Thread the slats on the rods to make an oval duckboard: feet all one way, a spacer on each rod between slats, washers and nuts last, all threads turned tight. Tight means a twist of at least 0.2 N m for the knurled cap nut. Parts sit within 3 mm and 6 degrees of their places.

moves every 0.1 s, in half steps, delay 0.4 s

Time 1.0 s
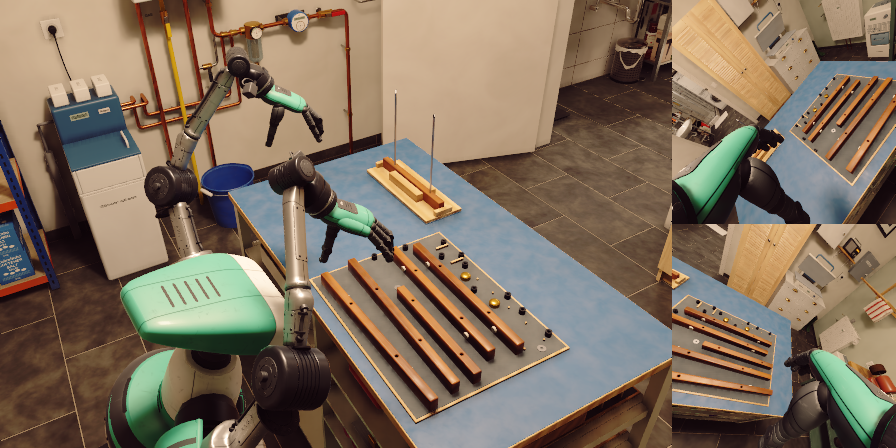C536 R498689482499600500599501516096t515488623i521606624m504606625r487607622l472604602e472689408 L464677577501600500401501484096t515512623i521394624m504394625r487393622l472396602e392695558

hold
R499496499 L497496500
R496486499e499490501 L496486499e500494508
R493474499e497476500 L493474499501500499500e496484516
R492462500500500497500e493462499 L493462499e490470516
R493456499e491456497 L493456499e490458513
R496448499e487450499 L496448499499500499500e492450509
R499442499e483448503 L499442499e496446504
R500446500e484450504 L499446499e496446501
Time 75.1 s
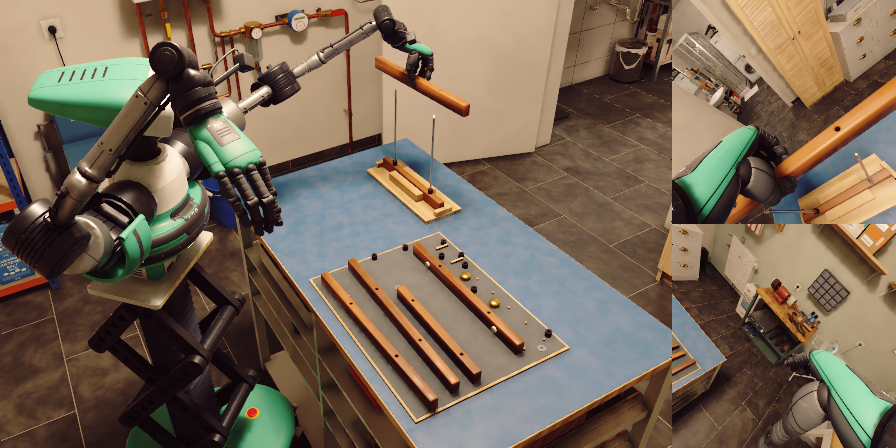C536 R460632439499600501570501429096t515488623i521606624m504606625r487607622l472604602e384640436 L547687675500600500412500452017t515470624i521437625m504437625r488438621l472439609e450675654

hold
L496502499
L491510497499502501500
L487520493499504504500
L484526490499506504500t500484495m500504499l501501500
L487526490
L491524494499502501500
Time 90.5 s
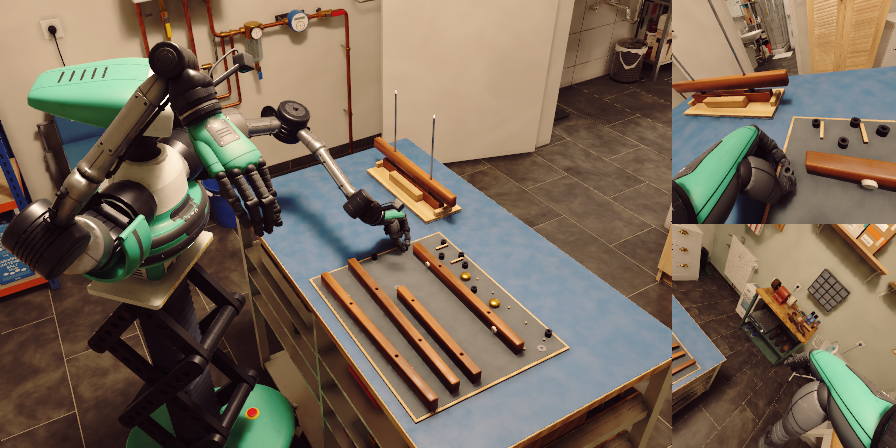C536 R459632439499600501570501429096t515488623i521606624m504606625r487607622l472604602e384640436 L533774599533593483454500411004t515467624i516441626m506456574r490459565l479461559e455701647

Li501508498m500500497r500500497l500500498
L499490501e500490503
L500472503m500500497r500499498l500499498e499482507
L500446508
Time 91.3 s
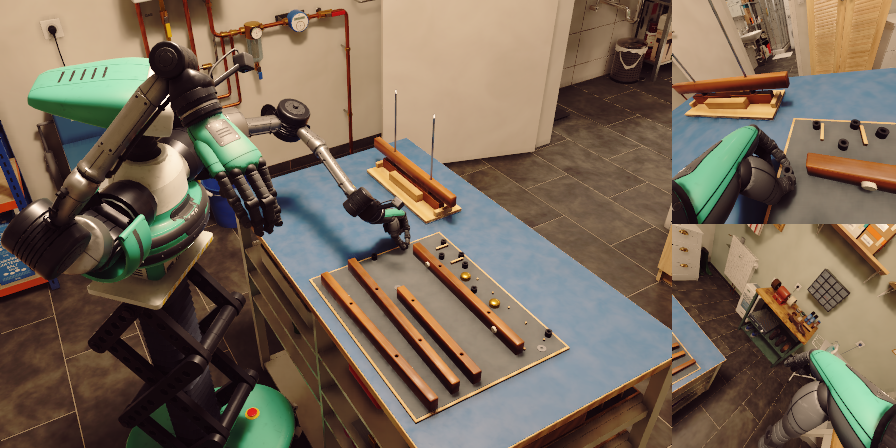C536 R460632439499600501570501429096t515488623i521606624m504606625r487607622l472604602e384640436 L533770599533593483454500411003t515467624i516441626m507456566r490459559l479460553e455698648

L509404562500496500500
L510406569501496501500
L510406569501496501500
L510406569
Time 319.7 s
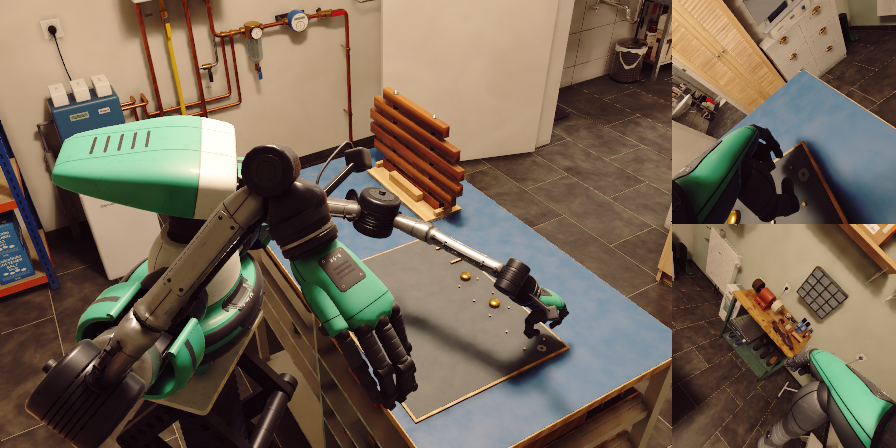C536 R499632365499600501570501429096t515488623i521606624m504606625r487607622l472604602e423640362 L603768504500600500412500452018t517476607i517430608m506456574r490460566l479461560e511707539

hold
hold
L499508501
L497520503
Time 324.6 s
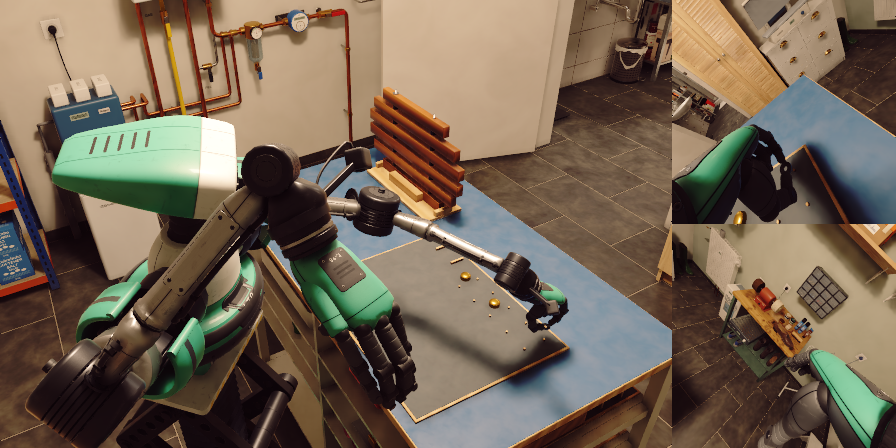C536 R499632365499600501570501429096t515488623i521606624m504606625r487607622l472604602e423640362 L602762504500600500412500453006t518468607i519440608m507455564r490458557l479459552e511706541

B473527499
B468532499
B465535499
B464536500
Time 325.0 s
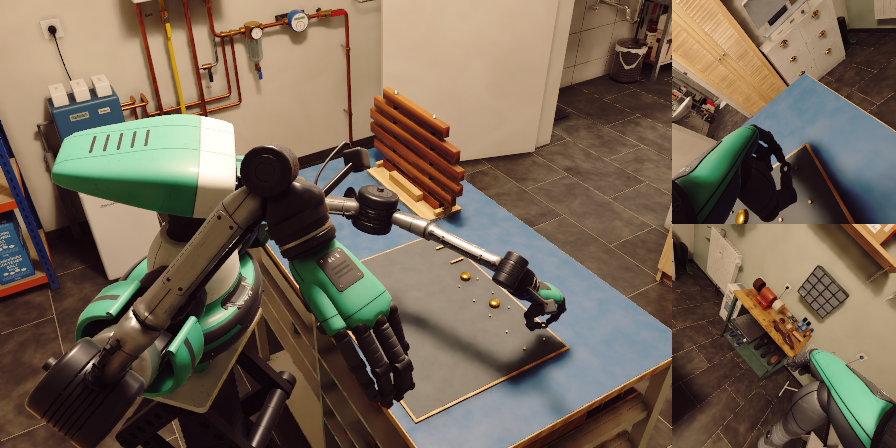C536 R498632369499600501570502429096t515488623i521606624m504606625r487607622l472604602e420640369 L600762507500600501412500453006t518468607i519440608m507455564r490458557l479459552e507706548

B466534500
B468532500
B473527499
B478522499
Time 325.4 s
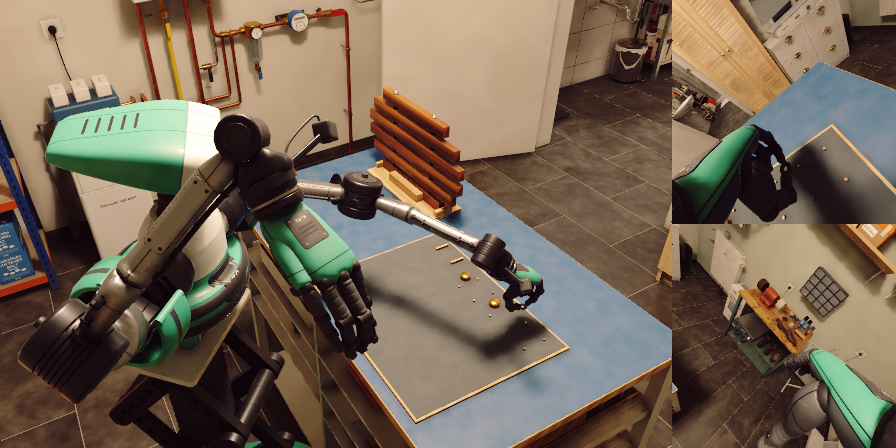C536 R488632387499600501570501429096t515488623i521606624m504606625r487607622l472604602e410640386 L591762525500600500412500453006t518468607i519440608m507455564r490458557l479459552e498706565

L501500496 B486514500
B493507500
hold
hold
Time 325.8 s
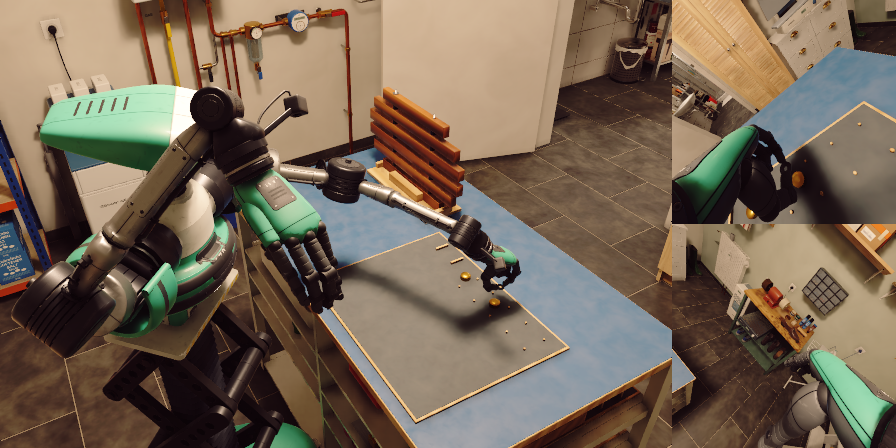C536 R479631403500600500570501428096t515488623i521606624m504606625r487607622l472604602e403640400 L583762540500600500412500453006t518468607i519440608m507455564r490458557l479459552e491706579

hold
hold
hold
L497482503
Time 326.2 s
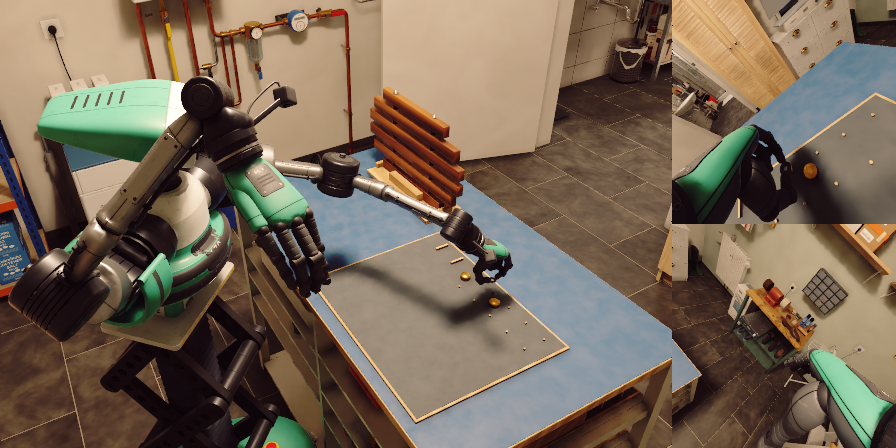C536 R477632405499600501570501428096t515488623i521606624m504606625r487607622l472604602e401640402 L581762543500600500411500453006t518468607i519440608m507455564r490458557l479459552e489706581

L499462504
L494438514500498500500
L489422531500496500500
L479418550500494500500
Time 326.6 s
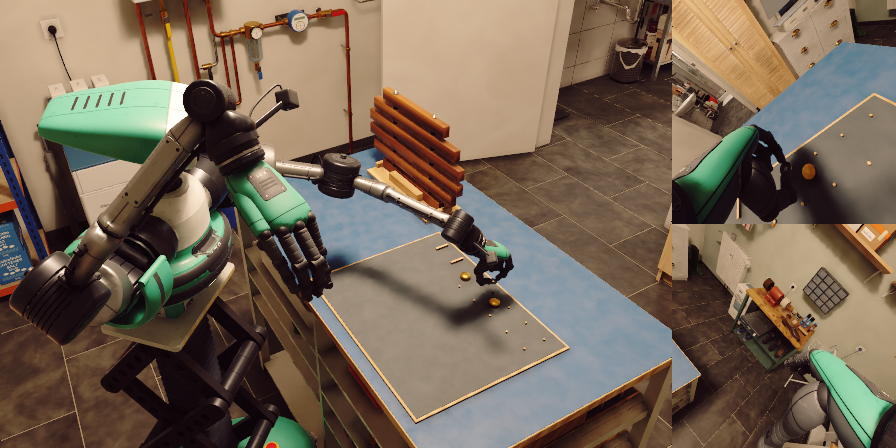C536 R477632406499600501570501428096t515488623i521606624m504606625r487607622l472604602e401640402 L581762543500600500412500453006t518468607i519440608m507455564r490458557l479459552e489706582

L474424564500492500500
L469434579500492503500
L465440589500490503500e469472574
L463446595500490503500
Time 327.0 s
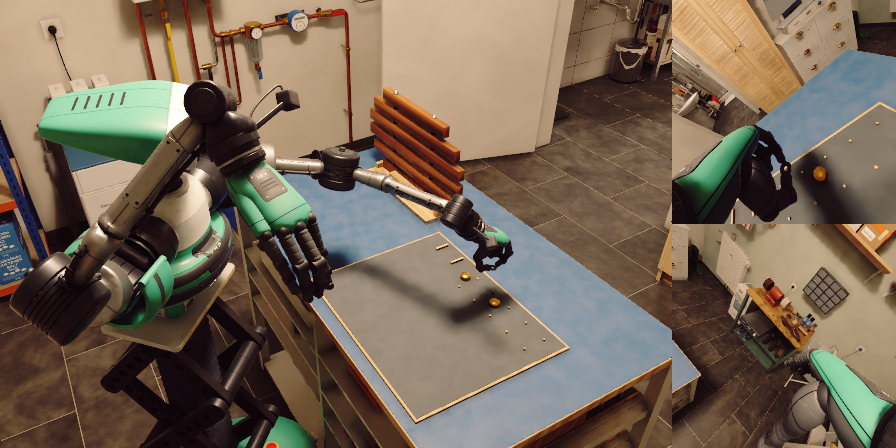C536 R478632405499600501570501428096t515488623i521606624m504606625r487607622l472604602e401640402 L579749547501600500412501452006t518468607i519440608m507455564r490458557l479459552e488702589

L461446596500490500500
L461446596500490500500
L461446596501490501500
L463446595500490503500
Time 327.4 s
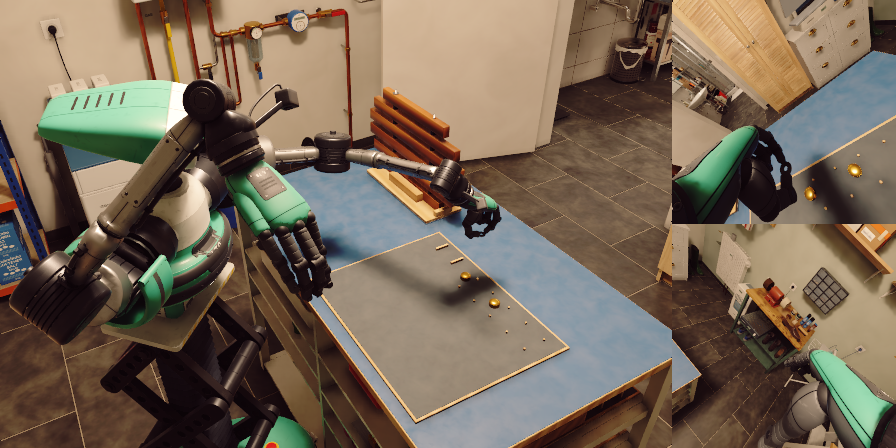C536 R478632405499600501570501428096t515488623i521606624m504606625r487607622l472604602e401640402 L573735563501600500416500446006t518468607i519440608m507455564r490458557l479459552e483696604

L463446595500490503500
L463446595501490501500
L463444595500490500500
L463444595500490500500
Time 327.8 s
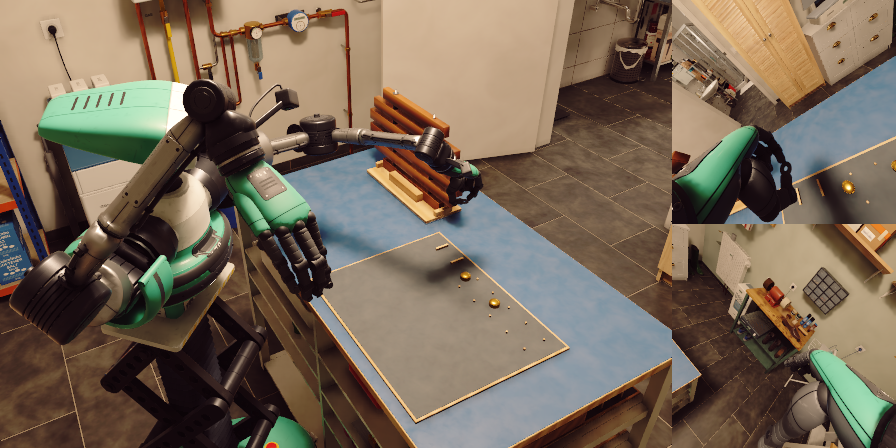C536 R477632405499600501570501428096t515488623i521606624m504606625r487607622l472604602e401640402 L565724583501600500419501441006t518468607i519440608m507455564r490458557l479459552e473692616

L463444595501490501500
L464446594501490501500
L467450594500490503500
L475454596500490500500
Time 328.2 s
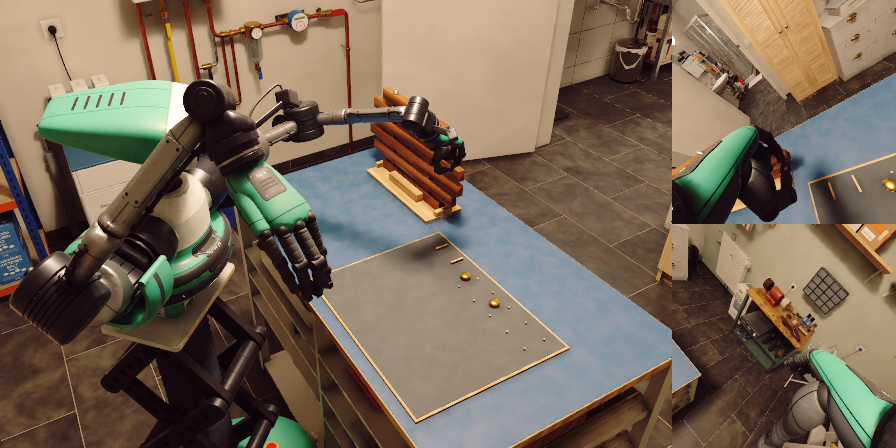C536 R478632405499600501570501428096t515488623i521606624m504606625r487607622l472604602e401640402 L557712603501600500424500435006t518468607i519440608m507455564r490458557l479459552e463687625

L485462598500490500500
L499472598500490500500
L512482599501490501500
L525492597503490500500
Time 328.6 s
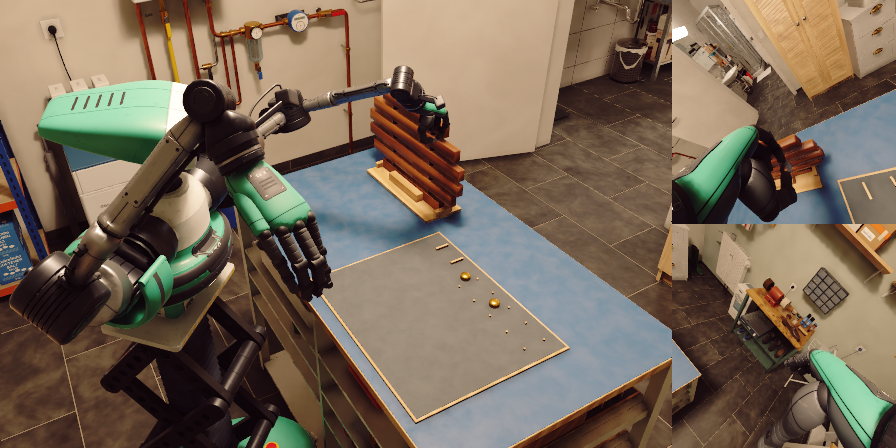C536 R477632405499600501570501428096t515488623i521606624m504606625r487607622l472604602e401640402 L549701622500600500429500430006t518468607i519439608m507455564r490458557l479459552e455683630

L535500590501490499500
L530502569501492499500e531498483
L522502544e521494487
L510500521t500498499
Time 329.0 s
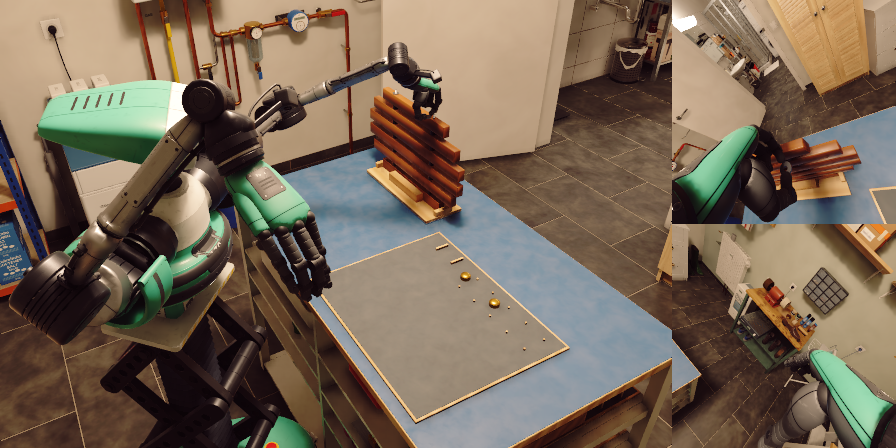C536 R477632405499600501570501428096t515488623i521606624m504606625r487607622l472604602e401640402 L549696643500600499434499425006t518468607i519440608m507455564r490458557l479459552e457683630

hold
hold
hold
hold
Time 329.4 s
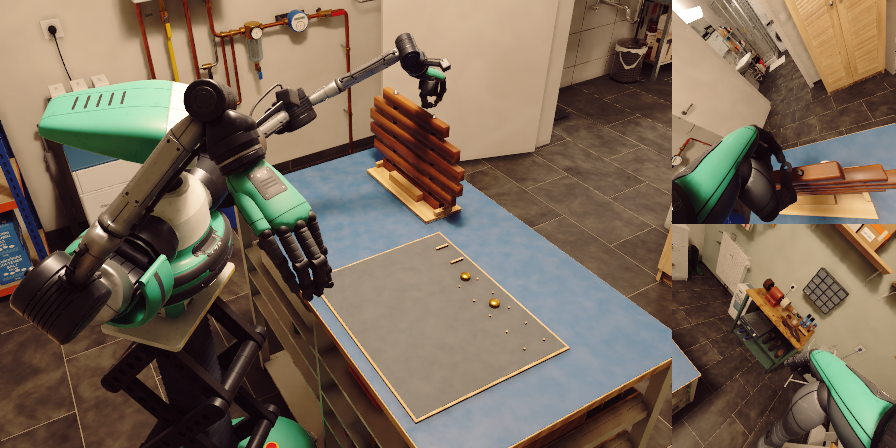C536 R478632405499600501570501428096t515488623i521606624m504606625r487607622l472604602e401640402 L555697655500600499437499423006t518468607i519440608m507455564r490458557l479459552e462682626

L500502497
L499506490
L497514483
L498518479
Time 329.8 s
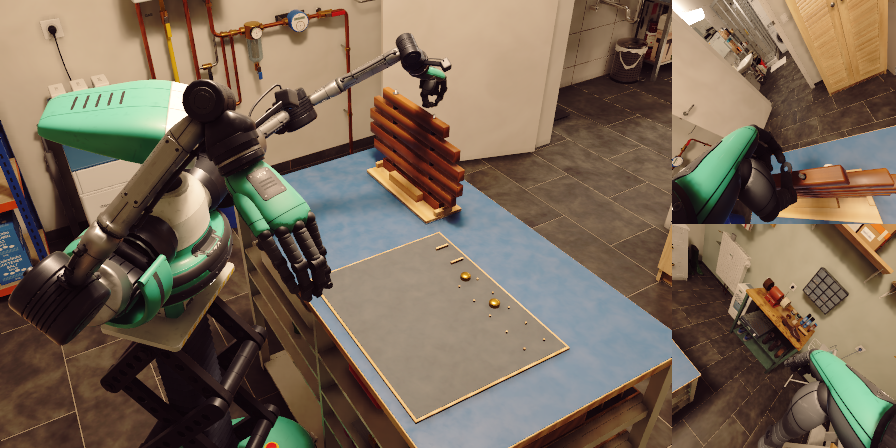C536 R477632405499600501570501428096t515488623i521606624m504606625r487607622l472604602e401640402 L555697656500600500437500423006t518469607i519440608m507455564r490458557l479459552e461682627

L500516486
L500510497
L500506500
hold
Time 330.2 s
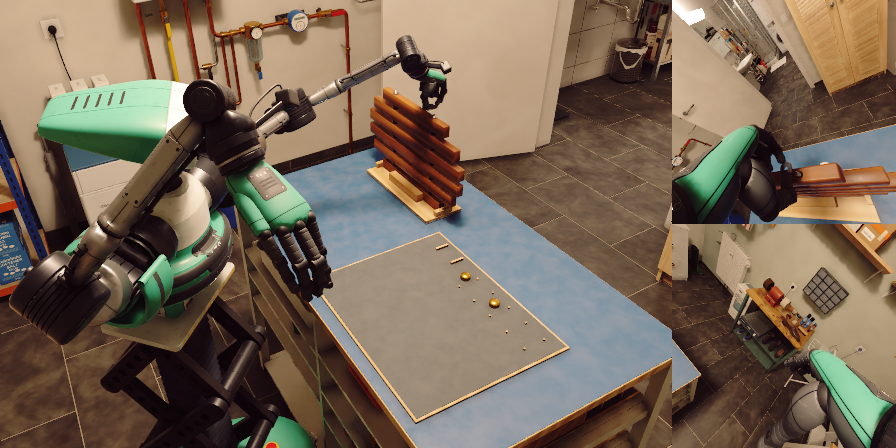C536 R478632405499600501570501428096t515488623i521606624m504606625r487607622l472604602e401640402 L554699653500600500437500422006t518469607i519440608m507455564r490458557l479459552e460683628

hold
hold
L500500500
L500502500
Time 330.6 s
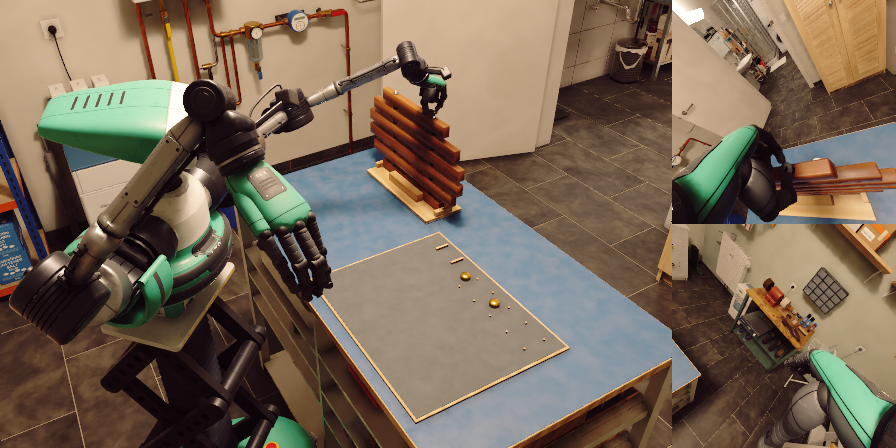C536 R478632405499600501570501428096t515488623i521606624m504606625r487607622l472604602e401640402 L555701652500600500437500422006t518469607i519440608m507455564r490458557l479459552e459683628

L501504501
L500504503
L500506503
L499508501
L500510500
L500512500
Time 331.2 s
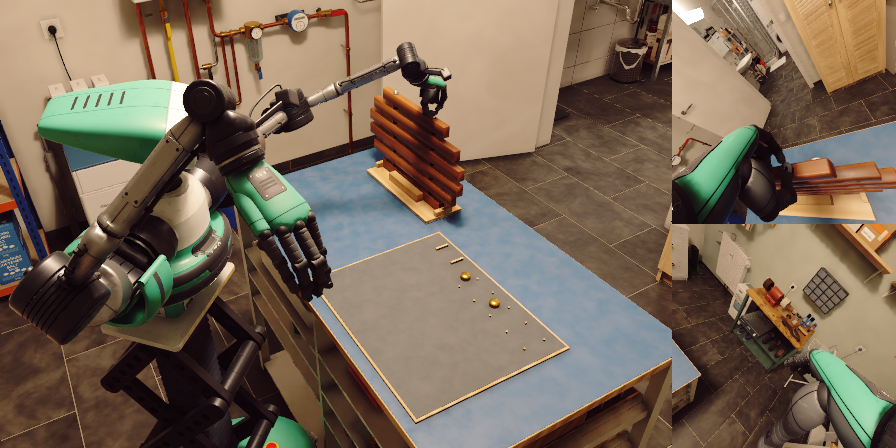C536 R478632405499600501570501428096t515488623i521606624m504606625r487607622l472604602e401640402 L555702652500600500437500422006t518469607i519440608m507455564r490458557l479459552e459683628

L500514500
L499512499
hold
L500502500
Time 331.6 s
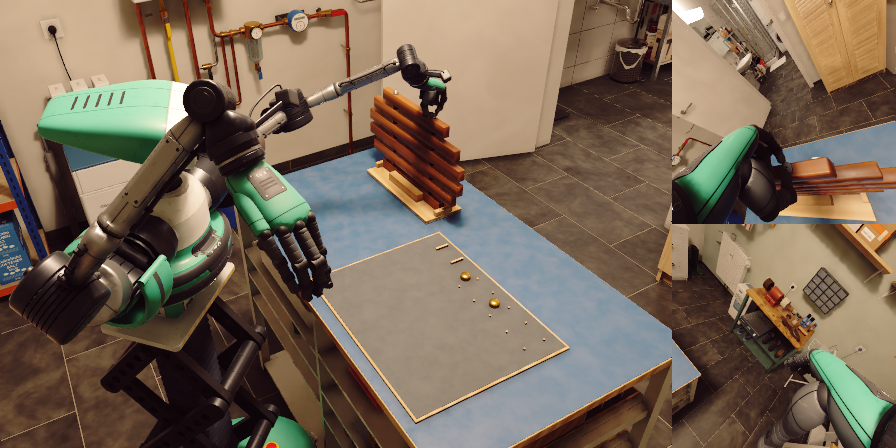C536 R477632405499600501570501428096t515488623i521606624m504606625r487607622l472604602e401640402 L555704653500600500437500422006t518469607i519440608m507455564r490458557l479459552e459684628

hold
hold
Li500504498
Lt500499499i500501499
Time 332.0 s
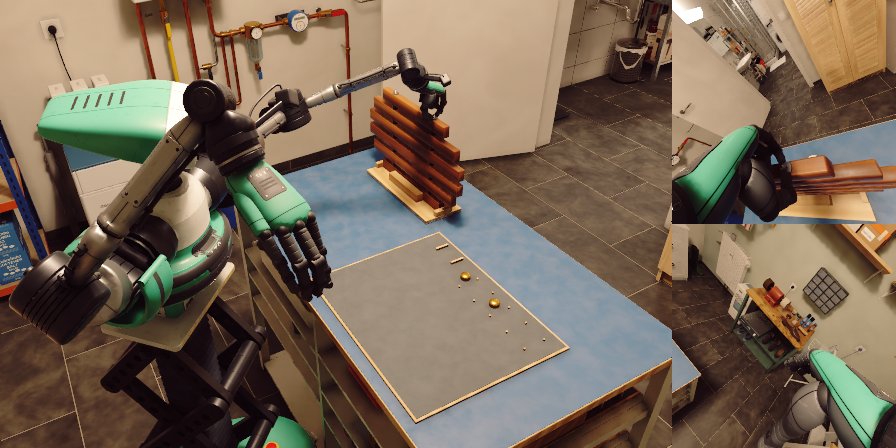C536 R477632405499600501570501428096t515488623i521606624m504606625r487607622l472604602e401640402 L555705653500600500437500422006t518469607i519440608m507455564r490458557l479459552e458684629

Lt500501500i500499500
Lt500502500i500499500
Lt500503501i500498500
Lt500503500i500497500
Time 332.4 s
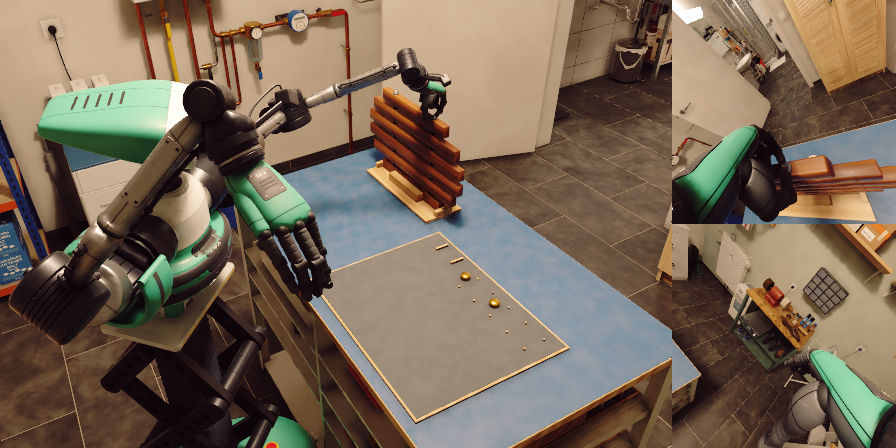C536 R477632405499600501570501428096t515488623i521606624m504606625r487607622l472604602e401640402 L555705653500600500437500422006t518469607i518440608m507455564r490458557l479459552e458684629

Lt500506501i500493500m500500502r500500501l500500501
Lt499507500i499494500m500501505r500500503l500501502
Lt499503500m500500506r500501503l500502505
Lt499500499m500500506r500503504
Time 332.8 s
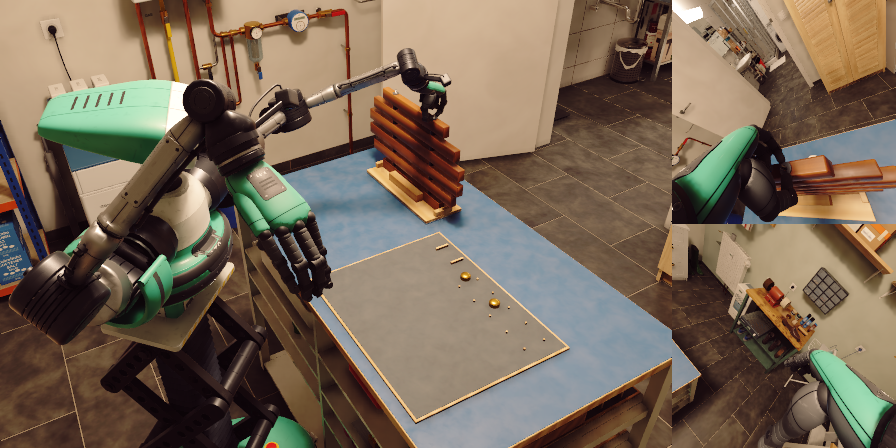C536 R477632405499600501570501428096t515488623i521606624m504606625r487607622l472604602e401640402 L555705653500600500437500422009t518471607i518438608m507455564r490458557l479459552e458684629

Lm500500505r500503504l500500503
L500492500t500499500l500500503
L500484500t500499500r500500502l501500502
L500472500
